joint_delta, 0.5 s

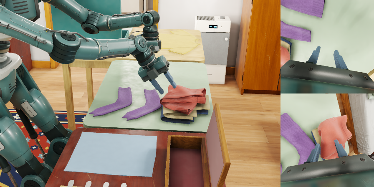R joints 65 -2 -84 52 -141 57 -23, 627 61 819, 55 13 -83, 84 -6 55, 47. L joints 40 28 -30 78 44 -101 37, 529 264 822, 2 -7 -100, -29 96 -7, 45. Torso joints 404. Base. Camera 763 -1235 1414, -17 89 -43, 98 18 0

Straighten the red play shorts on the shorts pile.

R489475496443501468485500 B500500500
